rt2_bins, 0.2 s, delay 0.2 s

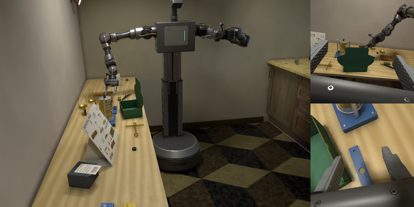R 395 -614 961, 66 -15 -74, -21 -98 1, 64. L 454 170 1387, 1 -100 -7, -99 0 -13, 110. Base. Camera 2554 -476 1637, -93 10 -35, 12 99 -3

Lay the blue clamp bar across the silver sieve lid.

0 113 134 109 128 129 141 106 128 128 128 128 128 128 0 128 128 128
